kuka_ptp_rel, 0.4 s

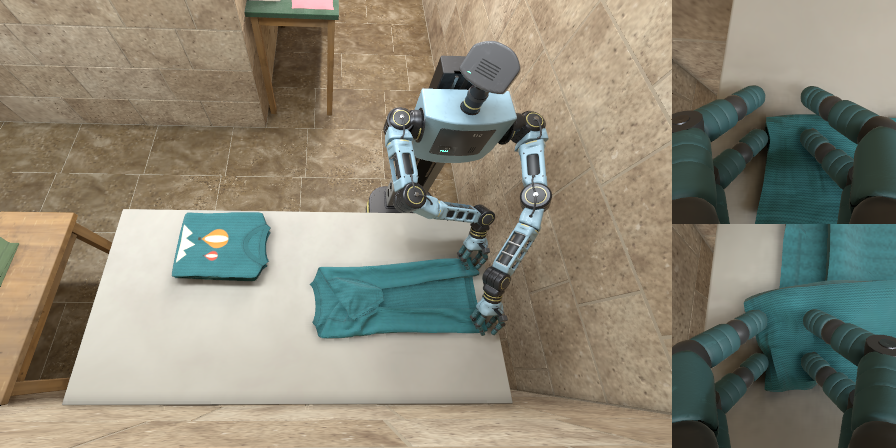R joints 77 -1 -104 87 -142 77 7, 493 101 28, 61 5 -79, 7 -100 0, 24, tips 18 -19 131, 19 21 131, -19 21 132, -19 -20 131. L joints 84 4 -123 39 -111 36 -24, 744 112 29, 68 5 -73, 7 -100 0, 24, tips 18 19 131, 19 -21 131, -19 -21 131, -19 21 131. Torso joints 667. Base. Camera 857 -487 1226, -40 3 -91, 0 100 3

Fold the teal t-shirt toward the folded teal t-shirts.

R: PTP_REL {A1 0.14, A2 0.72, A3 -0.04, A4 0.71, A5 -0.05, A6 -0.06, A7 0.02}
R: GRIP(8.5)
R: SET_thumb({thumb_x 0.0, thumb_y 7.6, thumb_z 0.0})
R: SET_index({index_x 0.0, index_y -5.2, index_z 0.1})
R: SET_middle({middle_x 0.0, middle_y -5.4, middle_z -0.7})
R: SET_ring({ring_x 0.0, ring_y 5.4, ring_z 0.1})
L: PTP_REL {A1 -0.20, A2 -0.53, A3 0.10, A4 -0.61, A5 0.14, A6 0.13, A7 -0.18}
L: GRIP(9.8)
L: SET_thumb({thumb_x 0.0, thumb_y -6.4, thumb_z 0.0})
L: SET_index({index_x 0.0, index_y 4.8, index_z 0.0})
L: SET_middle({middle_x 0.0, middle_y 5.6, middle_z 0.1})
L: SET_ring({ring_x 0.0, ring_y -3.6, ring_z -0.8})
